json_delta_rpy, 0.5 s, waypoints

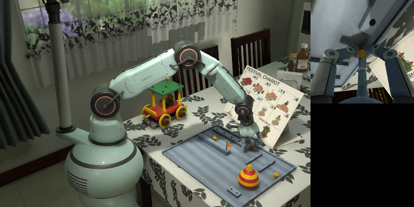R 422 -474 36, 28 -9 -95, 90 -31 30, 16, tips 0 -17 147, 13 7 147, -15 9 147. Base. Camera -853 -871 961, 71 53 -47, 57 -82 -6

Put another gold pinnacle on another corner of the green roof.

{"arm": {"position": {"x": 0.0, "y": 0.0, "z": 20.0}, "rotation": {"roll": 0.2, "pitch": 0.7, "yaw": -0.1}, "grip": 0.01, "thumb": {"thumb_x": 0.0, "thumb_y": 5.2, "thumb_z": -2.3}, "index": {"index_x": -7.3, "index_y": -4.0, "index_z": -3.8}, "middle": {"middle_x": 7.3, "middle_y": -4.3, "middle_z": -3.8}}, "base": {"forward": -0.8, "left": 0.0, "turn_left": 0.0}}
